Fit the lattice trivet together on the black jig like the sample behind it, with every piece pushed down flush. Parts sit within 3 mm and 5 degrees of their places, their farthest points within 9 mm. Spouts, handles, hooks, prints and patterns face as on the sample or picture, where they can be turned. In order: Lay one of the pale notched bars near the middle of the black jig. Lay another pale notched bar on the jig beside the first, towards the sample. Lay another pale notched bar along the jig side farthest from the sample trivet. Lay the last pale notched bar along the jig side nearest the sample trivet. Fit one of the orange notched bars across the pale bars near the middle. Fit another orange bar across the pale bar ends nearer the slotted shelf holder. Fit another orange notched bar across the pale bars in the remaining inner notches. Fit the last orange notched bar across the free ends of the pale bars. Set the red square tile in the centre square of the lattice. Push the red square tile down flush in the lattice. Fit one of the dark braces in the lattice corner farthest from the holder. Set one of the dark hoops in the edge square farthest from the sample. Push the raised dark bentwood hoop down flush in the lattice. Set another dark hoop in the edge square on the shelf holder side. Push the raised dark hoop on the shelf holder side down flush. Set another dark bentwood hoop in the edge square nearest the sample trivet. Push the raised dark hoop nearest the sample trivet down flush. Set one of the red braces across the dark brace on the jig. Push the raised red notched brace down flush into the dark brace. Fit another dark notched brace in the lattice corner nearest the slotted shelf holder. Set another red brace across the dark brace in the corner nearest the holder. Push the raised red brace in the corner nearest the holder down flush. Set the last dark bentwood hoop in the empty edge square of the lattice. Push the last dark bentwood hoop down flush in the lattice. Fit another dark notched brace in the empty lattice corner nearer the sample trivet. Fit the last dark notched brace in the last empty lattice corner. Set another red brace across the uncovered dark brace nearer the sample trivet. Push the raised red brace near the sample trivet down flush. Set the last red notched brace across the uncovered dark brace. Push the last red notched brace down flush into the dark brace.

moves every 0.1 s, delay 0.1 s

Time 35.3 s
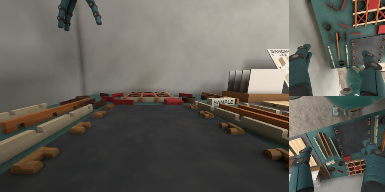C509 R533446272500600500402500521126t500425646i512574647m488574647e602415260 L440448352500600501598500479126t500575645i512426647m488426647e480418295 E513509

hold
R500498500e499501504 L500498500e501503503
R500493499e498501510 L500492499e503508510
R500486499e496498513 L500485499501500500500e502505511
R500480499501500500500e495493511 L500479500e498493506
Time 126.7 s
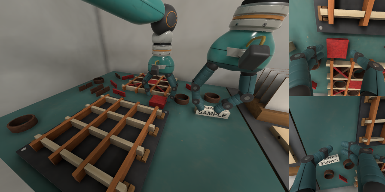C530 R536534302491600504409490539020t500481645i512518647m488518647e606465263 L511550341502600501408501539068t500543645i512458647m488458647e452472299 E510530

hold
L500502500
hold
hold
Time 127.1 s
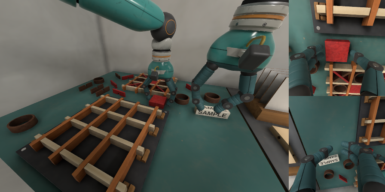C530 R536534302491600504409490539020t500481645i512518647m488518647e606465263 L512553341502600502408501539068t500543645i512458647m488458647e452473299 E510530

Lt500496500i500504500m500504500
Lt500495500i500505500m500505500
Lt500495500i500505500
Lt500495500i500505500m500505500
Lt500495500i500505500m500505500
Lt500495500i500505500m500505500
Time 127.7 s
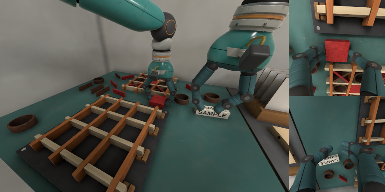C530 R536534302491600504409490539020t500481645i512518647m488518647e606465263 L512553341502600502408501539056t500537646i512464647m488464647e452473299 E510530

Lt500494499i500505499m500505499
Lt500480495i500515497m500515497
Lt500467489i500525493m500525493
Lt500464487i500527492m500528492
Lt500464487i500529492m500529492
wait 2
L500489500
L497477498
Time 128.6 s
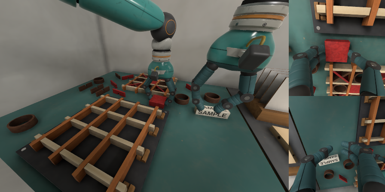C530 R536534302491600504409490539020t500481645i512518647m488518647e606465263 L511552341502600502408501539052t500535645i512465646m488465647e451472300 E510530

L485473488e475475504
L471476475e458471504
L461484467e448476501
L456492463499500500500e446482497
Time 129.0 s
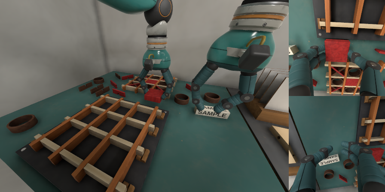C530 R536534302491600504409490539020t500481645i512518647m488518647e606465263 L503541333502600502408501539052t500535645i512465646m488465647e435461301 E510530

L455497461e448485493
L455498461e451487490
L456500462498501500500e454490487
L459502464e458493486
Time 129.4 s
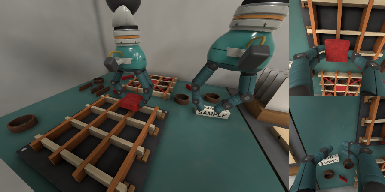C530 R536535302491600504409490539020t500481645i512518647m488518647e606465263 L484540316502600502408501539052t500535645i512465646m488465647e413455296 E510530

L470505474499500500500e470497489
L481509483e483502493
L492506492e493502497
hold
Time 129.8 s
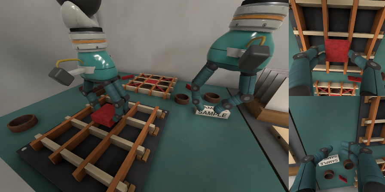C530 R536534302491600504409490539020t500481645i512518647m488518647e606465263 L472543306503600501408502540052t500535645i512465646m488465647e404454292 E510530

hold
hold
hold
hold
L501501500
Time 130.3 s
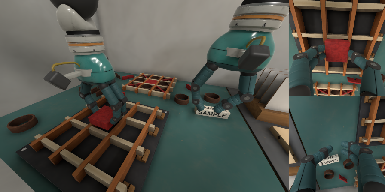C530 R536535302491600504409490539020t500481645i512518647m488518647e606465263 L472543306502600500408502540052t500535645i512465646m488465647e404455293 E510530

L501502501500500501500
L500502501
L500502500
hold
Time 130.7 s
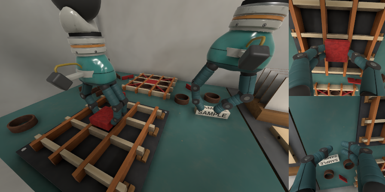C530 R536535302491600504409490539020t500481645i512518647m488518647e606465263 L472544306501600500408501540052t500535645i512465646m488465647e405455293 E510530

hold
hold
L500501500500500499500
L500501500500500498500
L500502500
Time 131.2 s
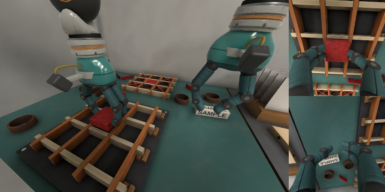C530 R536535302491600504409490539020t500481645i512518647m488518647e606465263 L472544306503600500408503540052t500535645i512465646m488465647e404456293 E510530

L500503500
L500504500
L500504500
L500505500
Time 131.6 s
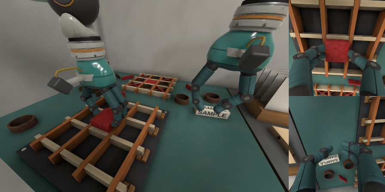C530 R536535302491600504409490539020t500481645i512518647m488518647e606465263 L472546306503600500408503540052t500535645i512465646m488466646e404456293 E510530

L500506500
R500500500
L500502500
hold
hold
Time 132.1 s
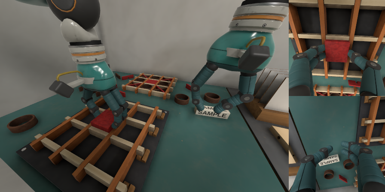C530 R536535302491600504409490539020t500481645i512518647m488518647e606465263 L472547306503600500408503540053t500535645i512465646m488465647e404457293 E510530

L500501500t500481495i500515497m500515497
L500500500t500501500i500501500m500501500
Lt500501500i500499500m500499500
Lt500502500i500497500m500497500
L500496500t500503500i500496500m500496500
L500492500
L500490500501500501500
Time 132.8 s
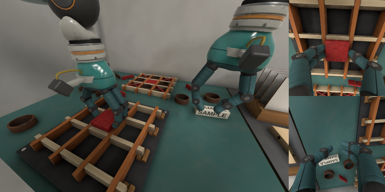C530 R536534302491600504409490539020t500481645i512518647m488518647e606465263 L472545306503600500408503540061t500539645i512461646m488461647e404456293 E510530

L500491500502500503500
hold
L501499500t500501501
L500500500
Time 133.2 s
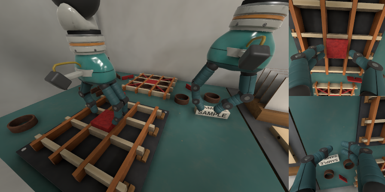C530 R536535302491600504409490539020t500481645i512518647m488518647e606465263 L472543306501600502408500540063t500541645i512461646m488461647e405455293 E510530

hold
Lt500496500i500504500m500504500
Lt500488500i500512500m500512500
Lt500488500m500512500
Lt500495500i500503500m500503500
